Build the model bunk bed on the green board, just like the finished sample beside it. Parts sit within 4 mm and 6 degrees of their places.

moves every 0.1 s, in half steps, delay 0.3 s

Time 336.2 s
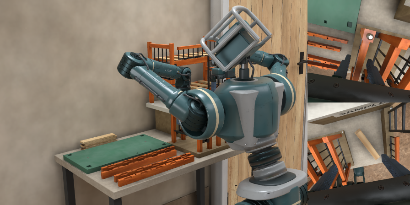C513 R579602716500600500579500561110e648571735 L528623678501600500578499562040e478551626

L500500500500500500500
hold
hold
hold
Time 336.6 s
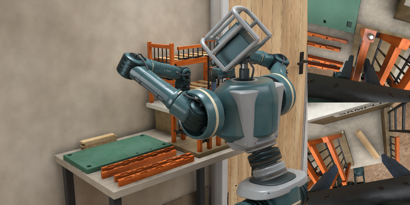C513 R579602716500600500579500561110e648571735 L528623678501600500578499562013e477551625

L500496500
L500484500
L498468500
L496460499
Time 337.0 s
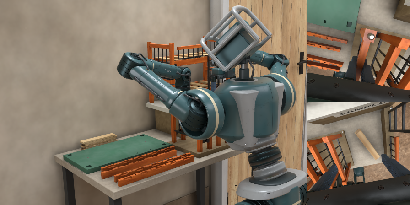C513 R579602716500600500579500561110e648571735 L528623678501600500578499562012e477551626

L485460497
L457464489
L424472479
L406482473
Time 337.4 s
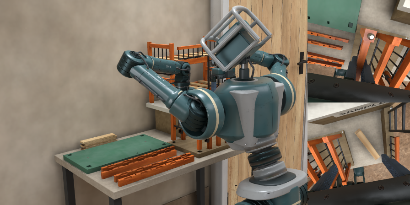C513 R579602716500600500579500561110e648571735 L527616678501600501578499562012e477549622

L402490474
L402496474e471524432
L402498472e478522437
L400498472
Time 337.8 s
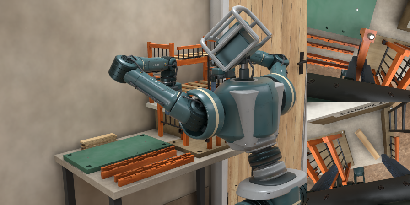C513 R579602716500600500579500561110e648571735 L505611672502600501578498562012e469553608

L400498474
L400500474
L402500472498500502500
L402498472
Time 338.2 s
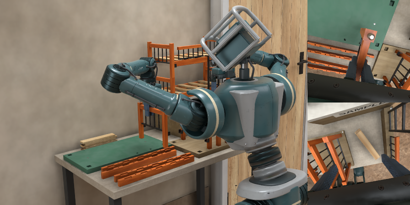C513 R579602716500600500579500561110e648571735 L486611666502600501579498562012e464560594

L402498472
L400498472e498514472
L402500474e500510480
L402500474e498512488
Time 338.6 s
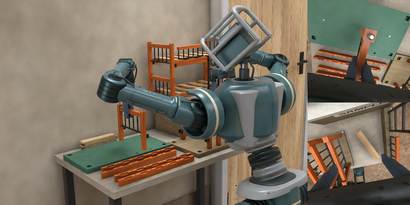C513 R579602716500600500579500561110e648571735 L461611658502600501579498562012e462566585

L402502472e496512493
L400504474e496510501
L403506476e496506511
L401510476e496506517
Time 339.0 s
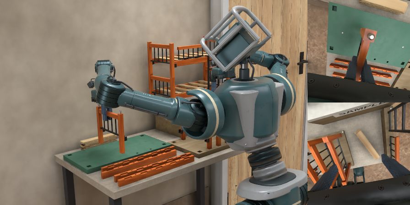C513 R579602716500600500579500561110e648571735 L442611653501600501579498562012e462568582

L406518479500500500500e495506526
L429526484
L453530492
L477520499
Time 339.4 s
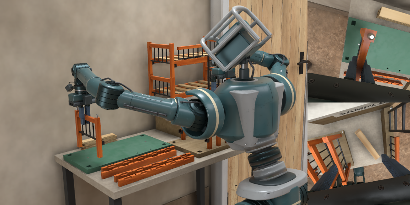C513 R579602716500600500579500561110e648571735 L421614647502600501579498562012e461570585

hold
hold
hold
hold
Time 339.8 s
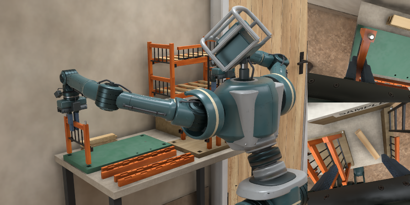C513 R579602716500600500579500561110e648571735 L414618645501600501579499562012e460572587

hold
L502504500
L502510498
L500512498
L500514500
L500520500
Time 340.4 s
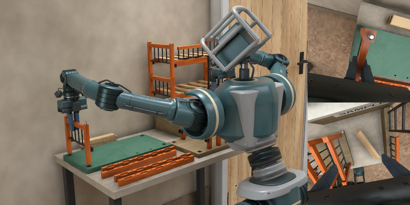C513 R579602716500600500579500561110e648571735 L415619645501600501579499562012e460572587

L500524500
L500516500
hold
hold
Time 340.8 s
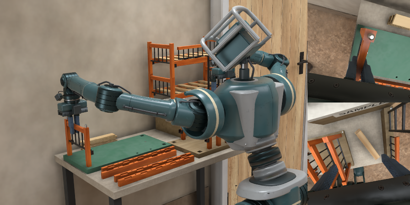C513 R579602716500600500579500561110e648571735 L415624645501600501579499562012e460574586

R498472498 L500504500502500500523
R493440495e486464493 L500500500
R485418489e483432479 L500476500
R483406485e483416467 L502448500500498500500
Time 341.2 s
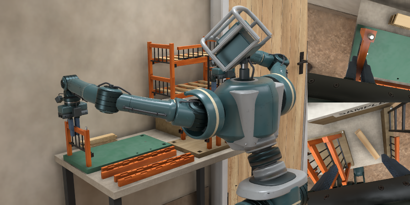C513 R579600716500600500579500561110e647570735 L415624645501600501579499562013e460574586

R487398488e487414460 L515432501
R495404497e495424456 L532432506
R510442510e513456466 L564454511498502500500
R523482520e523490485 L591482513
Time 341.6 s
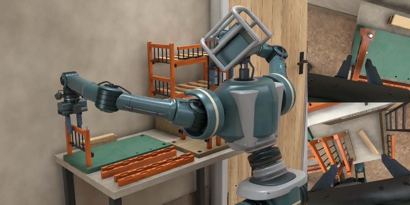C513 R576580713500600500579500561110e644553728 L416615645501600502578498563035e461571586

R517500515 L603502515498500502500
R507502505 L601514515
L576526512500502500500
L551532510
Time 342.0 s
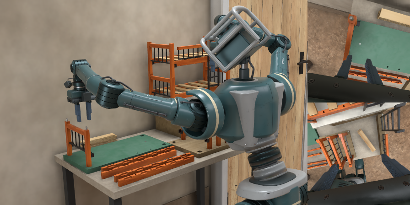C513 R579572716500600500579500561110e647548724 L434609649500600500579500562035e462569581

L526524505
hold
hold
L500500500
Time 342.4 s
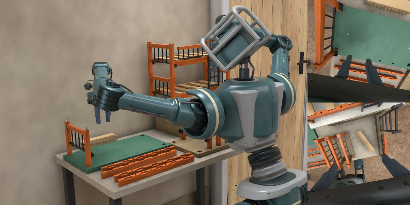C513 R579572716500600500579500561110e647548724 L446614651500600500579500561035e462571579

hold
B500499500
B499495500
B498487500
B498480500
B498479500
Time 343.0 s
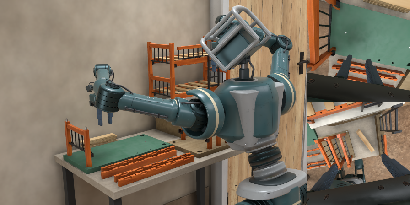C513 R579572716500600500579500561110e648548724 L446615651500600500579500561035e463571579

B498484500
B499492500
hold
hold
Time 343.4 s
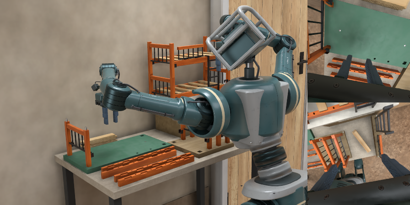C513 R587573721500600500579500561110e655548729 L454614656500600500579500561035e470571583

hold
hold
hold
L521486510
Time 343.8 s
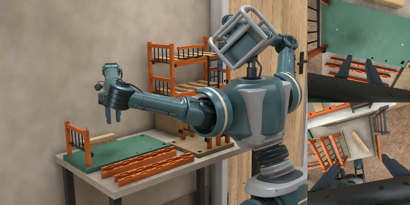C513 R587572721500600500579500561110e655548729 L454615656500600500579500561035e470571584

L545474519500500500506
L572474530
L589484534
L598492536500498498500
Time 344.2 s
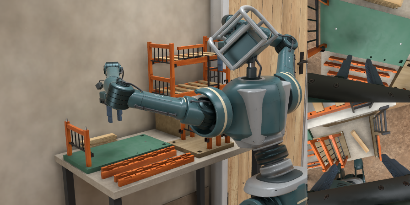C513 R587572721500600500579500561110e655548729 L459612658500600500579500561037e470569585

L600494536e508470537
L600496536e511464543
L598496536
L598496538
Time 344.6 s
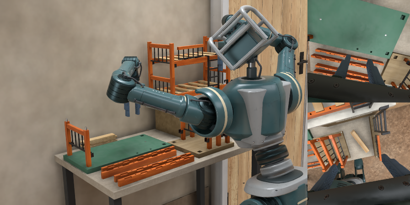C513 R587572721500600500579500561110e655548729 L479609666500600500579500562041e471564593

L598496538
L600496538
L598498536
L598498538502500498500e535468568
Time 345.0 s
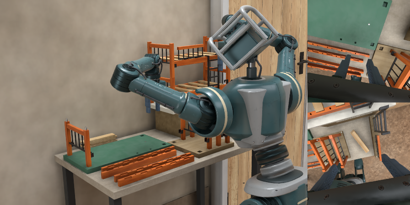C513 R587572721500600500579500561110e655548729 L501608675500600500579500562041e474557605

L596498539e541468569
L597500541e546472572
L597502541
L595506541
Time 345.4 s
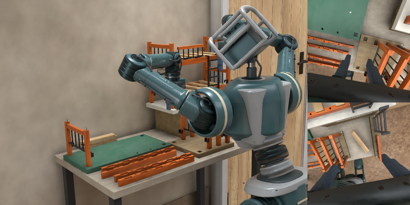C513 R587572721500600500579500561110e655548729 L526607684501600500578500562041e482550621

L592514540
L573522534
L548524523502500498500
L523516511
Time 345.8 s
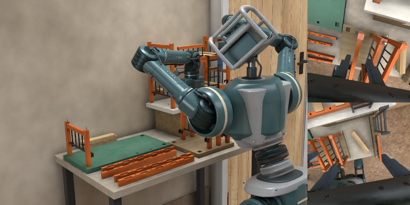C513 R587572721500600500579500561110e655548729 L546609693501600500578500562041e494546638

hold
hold
hold
hold
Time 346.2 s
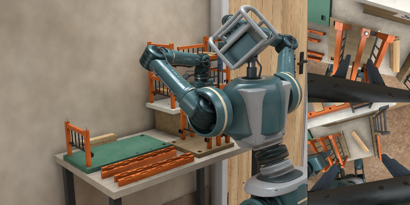C513 R587572721500600500579500561110e655548729 L551612696502600500578499562041e498547643

L500514500
L500528500
L498536500
L500536500
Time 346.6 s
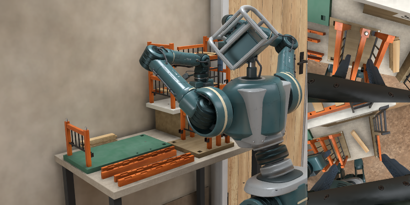C513 R587572721500600500579500561110e655548729 L551614696502600500578499562041e498547643

L500534500
L500530500
L500516500
hold
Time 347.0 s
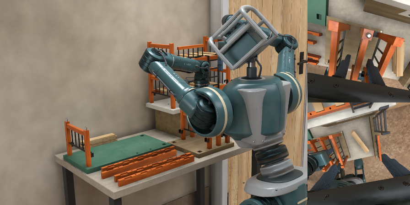C513 R587572721500600500579500561110e655548729 L550621696502600500578499562041e497550645

L500500500
L500500500500500500460
hold
hold
hold
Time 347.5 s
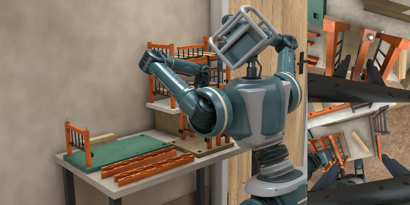C513 R587572721500600500579500561110e655548729 L550623696502600500578499562041e497551646

hold
hold
hold
hold
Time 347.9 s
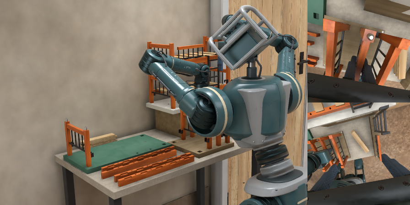C513 R587572721500600500579500561110e655548729 L550623696502600500578499562012e497551646

L500492500
L500476500
L500462500500502500500
L500454500500506500500
L498438502500514500500
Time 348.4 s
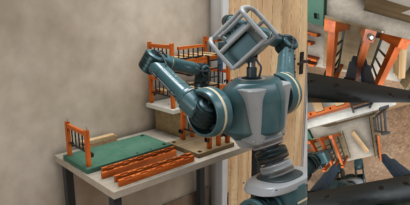C513 R587572721500600500579500561110e655548729 L550620696502600500578499562012e497550645

L499416504500526500500
L497402507500530502500e515472485
L496396509500528502500
L493400514500526500500
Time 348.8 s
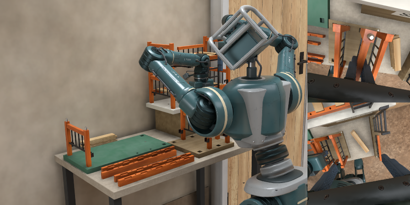C513 R587572721500600500579500561110e655548729 L550604696502600500587498550012e498547643

L488410519500526500500
L485430517500530500500
L484452512498534500500
L483472508500534500500
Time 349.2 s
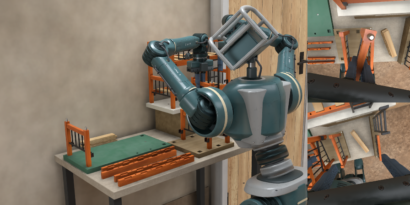C513 R587572721500600500579500561110e655548729 L548585699501600501594499533012e502542641

L485480505500536500500
L484484503500536500500
L484486503500536500500
L484488501500536500500e499496494
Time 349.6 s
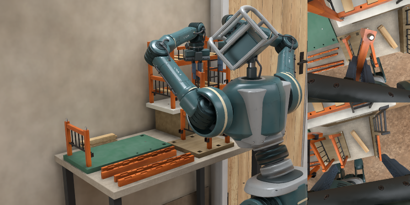C513 R587572721500600500579500561110e655548729 L544577701501600500600499503012e502543642

L484490501500536500500e502488489
L486492501500536500500e498494492
L486492501500536500500e495500497
L484494499500536500500e498494490
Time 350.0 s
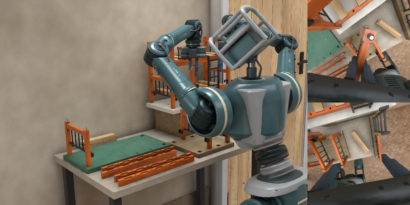C513 R587572721500600500579500561110e655548729 L541574701501600500597499475012e502542642

L484494499500536500500e498494490
L483494497500536500500e495502495
L481496498500536500500e494498491
L479498498500536500500e495494487
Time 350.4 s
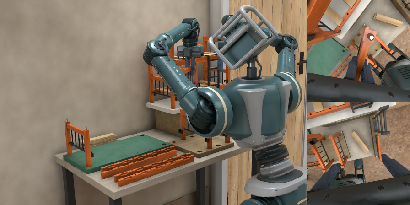C513 R587572721500600500579500561110e655548729 L537573701501600500586499449012e501542640

L479498496500536500500e492500491
L479500496500536500500e487508495
L476502495500538500500e490500490
L474502493498538500500e491496486
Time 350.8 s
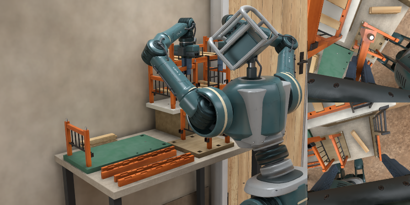C513 R587572721500600500579500561110e655548729 L533573700501600501571499430012e500542638

L474502493500536500500e485502489
L472504494500536500500e481510490
L470506492500536500500e485504485
L467510491500536500500e486500481
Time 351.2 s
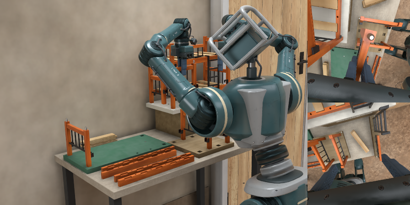C513 R587572721500600500579500561110e655548729 L528573699501600500549500413012e497542635

L467510491500536500500
L467512491500536500500
L467514491500536502500
L467516491498536500500
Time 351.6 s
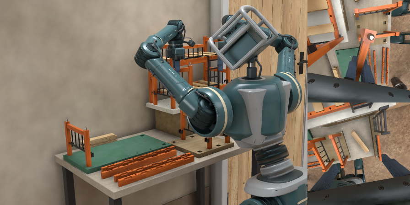C513 R587572721500600500579500561110e655548729 L520576697501600501519500402012e493544632

L467520491498536500500
L468526493500536500500
L468530494500538500500
L469534498500538500500
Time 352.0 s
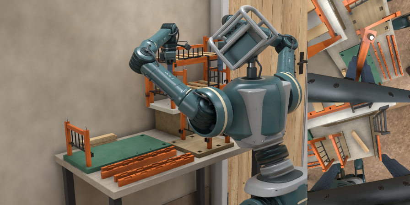C513 R587572721500600500579500561110e655548729 L514579695501600500494500400012e487548630

L471538500500536500500e479524490
L473544500500536500500e481524490
L474552501500536500500e480530492
L475560505500536500500e479534496
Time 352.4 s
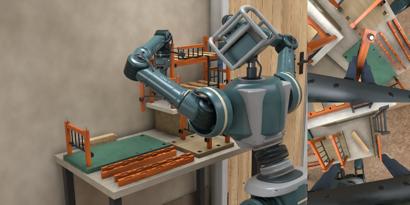C513 R587572721500600500579500561110e655548729 L507587694501600500466500406012e482554628

L475566507500536500500
L477570509500536500500
L477574509500536500500
L481568508500532500500
